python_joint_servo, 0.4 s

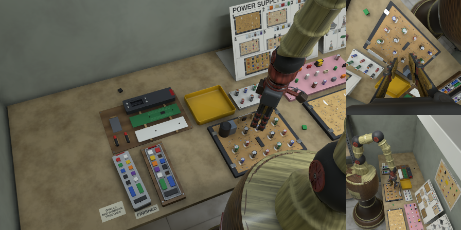R joints 78 6 51 109 5 14 -70, 113 -369 123, 2 0 -100, 24 97 1, 34. Torso joints 268. Base. Camera 290 287 957, 11 -59 -80, -98 -21 2
arm.servo_j([1.367, 0.098, 0.888, 1.902, 0.089, 0.251, -1.215])
arm.gripper.move(0.034)
torso.move(0.268)
base.move(0.000, 0.000, 0.000)

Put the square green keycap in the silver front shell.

arm.servo_j([1.644, 0.174, 0.852, 1.800, 0.003, 0.306, -1.674])
